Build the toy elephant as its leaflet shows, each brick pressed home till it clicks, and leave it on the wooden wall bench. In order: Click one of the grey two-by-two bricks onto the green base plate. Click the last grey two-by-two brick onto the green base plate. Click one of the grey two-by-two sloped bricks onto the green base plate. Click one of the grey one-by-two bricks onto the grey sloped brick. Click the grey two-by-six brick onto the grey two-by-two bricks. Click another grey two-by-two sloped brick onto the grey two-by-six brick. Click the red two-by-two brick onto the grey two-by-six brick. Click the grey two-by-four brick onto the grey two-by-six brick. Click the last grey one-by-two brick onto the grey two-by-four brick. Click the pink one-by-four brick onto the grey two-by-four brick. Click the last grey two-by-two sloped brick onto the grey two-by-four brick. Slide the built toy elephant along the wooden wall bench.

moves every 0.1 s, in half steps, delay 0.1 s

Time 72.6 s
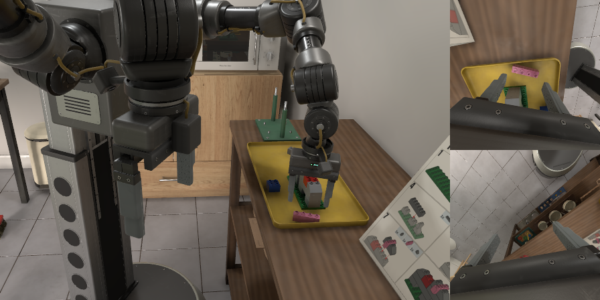C528 R482576351500600500538500593110e421493360 L554643448500600501403500523074e548544502

hold
hold
L500500500
hold
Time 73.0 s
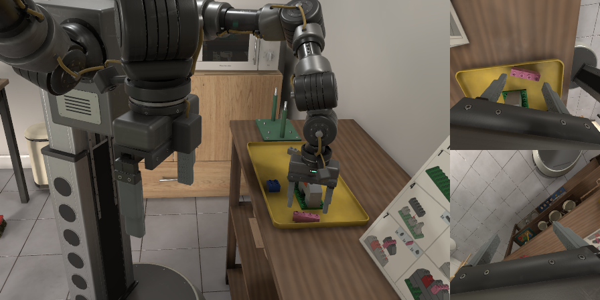C528 R482576351500600500538500593110e421493360 L554644449500600500403500524074e548545503

L500502500
L500516500
L500532500
L500532500
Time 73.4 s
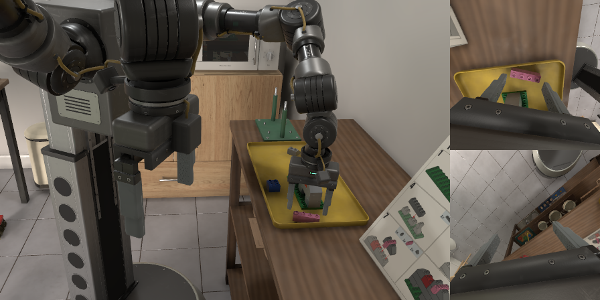C528 R482576351500600500538500592110e421493360 L554648448500600500403500524074e548548502

L500522500
L500512500
hold
hold
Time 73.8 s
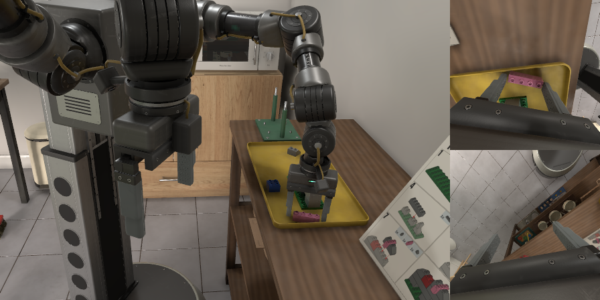C528 R482576351500600500538500592110e421493360 L554651448500600500403500524074e548550502

L500498502500500500460
L500498502500500500460
L500500500500500500460
L500500500500500500490
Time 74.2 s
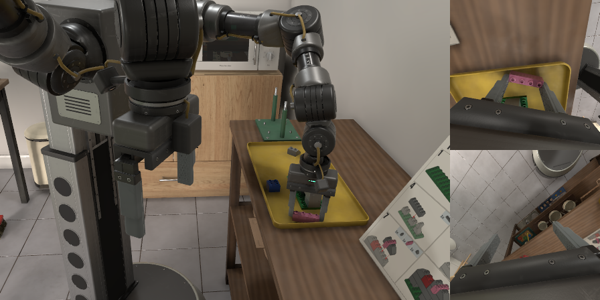C528 R482576351500600500538500593110e421493360 L554651448500600500403500524063e548550502

L498500500500500500490
L498500500500500500490
L500500500
hold
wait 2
